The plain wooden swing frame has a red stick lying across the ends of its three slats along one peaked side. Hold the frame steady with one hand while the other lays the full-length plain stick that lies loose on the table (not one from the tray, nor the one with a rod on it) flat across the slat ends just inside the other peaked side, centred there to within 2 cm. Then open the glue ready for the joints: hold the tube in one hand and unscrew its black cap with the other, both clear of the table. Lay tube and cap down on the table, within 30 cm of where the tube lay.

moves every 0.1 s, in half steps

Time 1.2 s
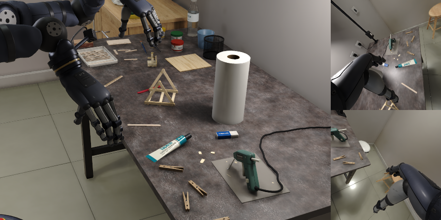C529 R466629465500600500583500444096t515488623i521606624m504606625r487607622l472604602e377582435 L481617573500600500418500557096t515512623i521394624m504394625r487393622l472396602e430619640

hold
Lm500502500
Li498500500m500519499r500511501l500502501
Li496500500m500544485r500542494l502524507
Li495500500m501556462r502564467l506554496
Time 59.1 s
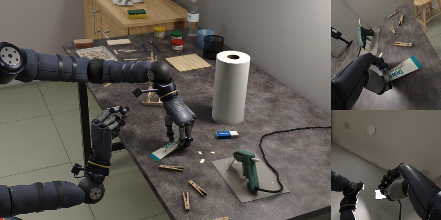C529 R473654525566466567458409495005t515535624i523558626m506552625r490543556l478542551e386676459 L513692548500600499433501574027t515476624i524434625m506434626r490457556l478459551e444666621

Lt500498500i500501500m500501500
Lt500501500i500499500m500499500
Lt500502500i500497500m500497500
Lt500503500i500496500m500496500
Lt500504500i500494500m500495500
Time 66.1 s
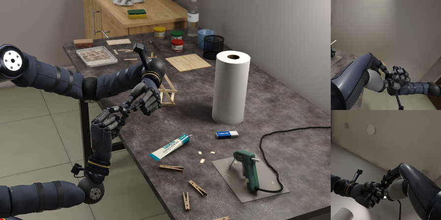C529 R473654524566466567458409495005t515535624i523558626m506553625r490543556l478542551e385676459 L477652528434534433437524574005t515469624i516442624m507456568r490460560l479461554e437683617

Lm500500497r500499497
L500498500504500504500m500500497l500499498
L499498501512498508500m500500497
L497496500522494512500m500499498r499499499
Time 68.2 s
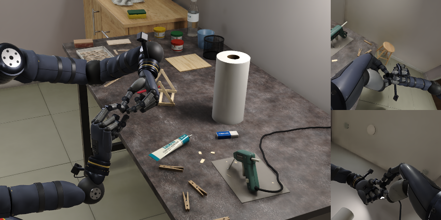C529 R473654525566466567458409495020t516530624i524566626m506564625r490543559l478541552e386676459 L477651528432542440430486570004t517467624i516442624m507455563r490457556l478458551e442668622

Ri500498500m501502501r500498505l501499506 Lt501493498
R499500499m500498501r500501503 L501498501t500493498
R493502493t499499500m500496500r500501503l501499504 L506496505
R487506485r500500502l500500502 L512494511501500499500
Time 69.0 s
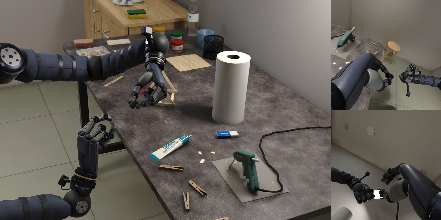C529 R465658516566466567458409495020t515529624i524564626m507565625r490540566l478539560e378680448 L483651535436551443428486568004t516467624i516441624m507455563r490457556l478458551e443665623

R456522456 L514536541540496461500
R468516470 L510548542545496452500
R485508486 L511554544547496450500
L511556544545496455500
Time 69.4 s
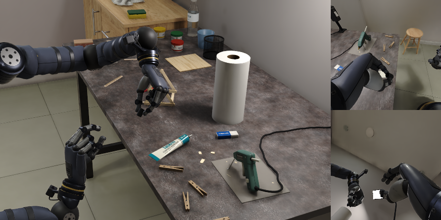C529 R458661509566466567458409495020t515529624i524564626m506565625r490540566l478539560e372683442 L487662545460584463422490562004t516467624i516441624m507455563r490457556l478458551e439657630

L514560543541496459500
L518562545536496462500t499493498i501506499
L518562545533496465500
L518556542527496471500
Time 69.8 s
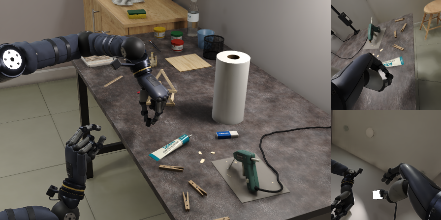C529 R459661510566466567458409495020t515529624i524564626m506565625r490540566l478539560e372683442 L492676556488599489418497558003t515466624i516441625m507455563r490457556l478458551e433647639

L514542532521498478500t501493498i501508498
L509526520514500485500
L503512508
hold
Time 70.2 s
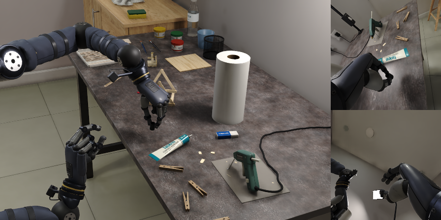C529 R459661509566466567458409495020t515529624i524564626m506565625r490540566l478539560e372683442 L494683561500600500418500557003t515467624i516442625m507455562r490457556l478458551e430641642

L500500500
hold
R499500499
L500506500
L500514500
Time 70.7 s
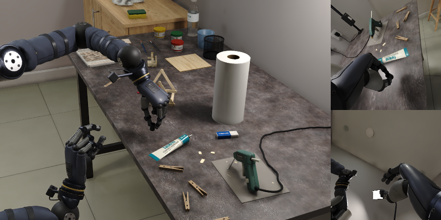C529 R458661509566466567458409495020t515529624i524564626m506565625r490540566l478539560e372683442 L494684561500600500418500557003t515467624i516442625m507455562r490457556l478458551e430640642

L500524500
L500530500
L500526500
L500518500
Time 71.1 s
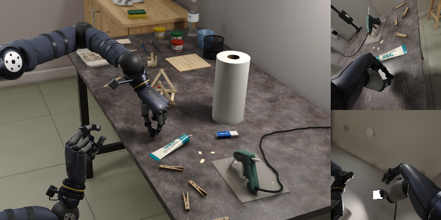C529 R458661509566466567458409495020t515529624i524564626m506565625r490540566l478539560e372683442 L494689561500600500418500557003t515467624i516442625m507455562r490457556l478458551e429640642

L500512500
L500506500
hold
L500500500
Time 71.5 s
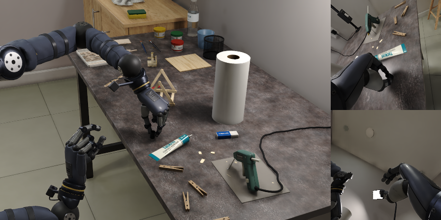C529 R458661509566466567458409495020t515529624i524564626m506565625r490540566l478539560e372683442 L494691561500600500418500557003t515467624i516442625m507455562r490457556l478458551e429640642

hold
hold
Lt501495499i501505498
Lt500499500i500502500
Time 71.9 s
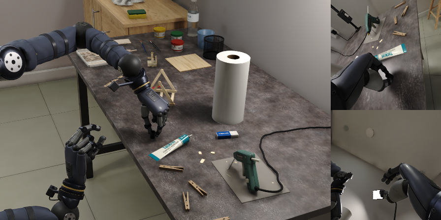C529 R458661509566466567458409495020t515529624i524564626m506565625r490540566l478539560e372683442 L494691561500600500418500557004t515467624i516442625m507455562r490457556l478458551e429640642

Lt500501500i500499500
Lt500502500i500497500
Lt500503500i499497500
Lt500504500i499495500m500500501
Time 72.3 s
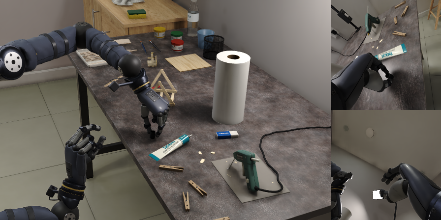C529 R458661509566466567458409495020t515529624i524564626m506565625r490540566l478539560e372683442 L494691561500600500418500557008t515470624i515439625m507455563r490457556l478458551e429641642

Lt500505500i499493500m500500502r500500503l500500503
Lm500501507r500501504l501502505
Lm500501505r500502507l501503505
Lm499501507l501502505
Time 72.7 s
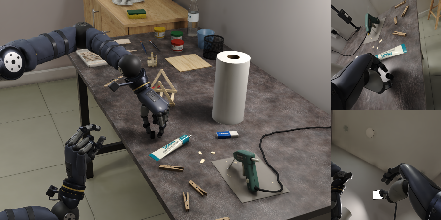C529 R458661509566466567458409495020t515529624i524564626m506565625r490540566l478539560e372683442 L494691561500600500418500557015t515474624i515432625m507456568r490458560l479460555e429641642

L500498500m499500505r500500503l500500503
L499490499m499500505r500500502l500500502
L499480499m500500502r500500502l500500502
L497464497m500500502
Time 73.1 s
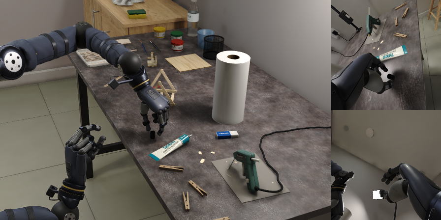C529 R458661509566466567458409495020t515529624i524564626m506565625r490540566l478539560e372683442 L494688561500600500418500557015t515474624i515431625m506457573r490459565l479461559e429640642

L493450496
L483436492r500501501
L470428488
L458424483
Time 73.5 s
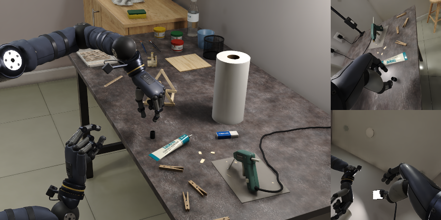C529 R458661509566466567458409495020t515529624i524564626m506565625r490540566l478539560e372683442 L490673559500600500418500557015t515474624i515432625m506457574r490460566l479461560e430641642

L457430482
L467448485
L478468491
L489486495
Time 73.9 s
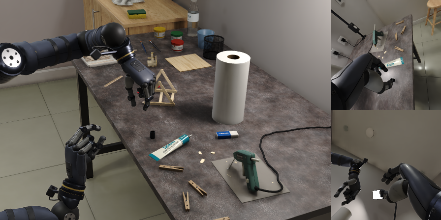C529 R458661509566466567458409495020t515529624i524564626m506565625r490540566l478539560e372683442 L483663556500600500418500557015t515474624i515432625m506457574r490460566l479461560e433647638

hold
hold
hold
hold
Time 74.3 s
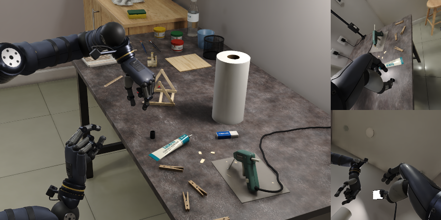C529 R458661509566466567458409495020t515529624i524564626m506565625r490540566l478539560e372683442 L483663556500600500418500557015t515474624i515432625m506457574r490460566l479461560e434647638

hold
hold
hold
hold
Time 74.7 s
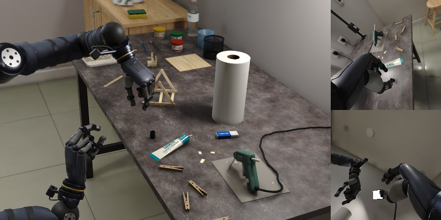C529 R458661509566466567458409495020t515529624i524564626m506565625r490540566l478539560e372683442 L483663556500600500418500557015t515474624i515432625m506457574r490460566l479461560e434647638

done
